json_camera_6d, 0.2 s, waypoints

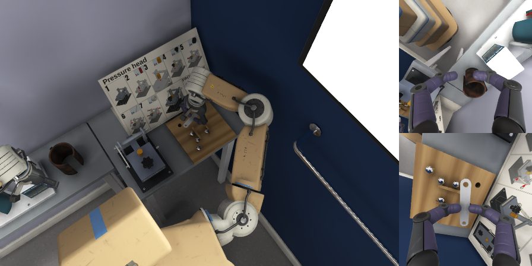R -29 -58 1301, -13 39 91, -78 -60 15, 12, tips 0 -16 131, 0 13 131. L -504 168 1085, 1 41 91, -98 -17 8, 27, tips 0 22 130, 0 -22 131. Base. Camera 2080, 0 -41 -91
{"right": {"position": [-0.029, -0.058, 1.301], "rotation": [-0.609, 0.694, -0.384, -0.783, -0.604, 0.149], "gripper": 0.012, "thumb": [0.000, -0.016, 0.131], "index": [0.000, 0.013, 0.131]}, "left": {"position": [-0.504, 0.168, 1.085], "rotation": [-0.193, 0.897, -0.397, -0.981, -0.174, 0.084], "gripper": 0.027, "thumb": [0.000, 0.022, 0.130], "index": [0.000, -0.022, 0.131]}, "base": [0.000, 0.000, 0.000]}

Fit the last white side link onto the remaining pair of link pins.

{"right": {"position": [-0.061, -0.043, 1.280], "rotation": [-0.751, 0.364, -0.550, -0.566, -0.785, 0.254], "gripper": 0.000, "thumb": [0.000, -0.008, 0.126], "index": [0.000, 0.001, 0.125]}, "left": {"position": [-0.503, 0.168, 1.085], "rotation": [-0.193, 0.897, -0.398, -0.981, -0.175, 0.082], "gripper": 0.026, "thumb": [0.000, 0.021, 0.130], "index": [0.000, -0.021, 0.131]}, "base": [0.000, 0.000, 0.000]}
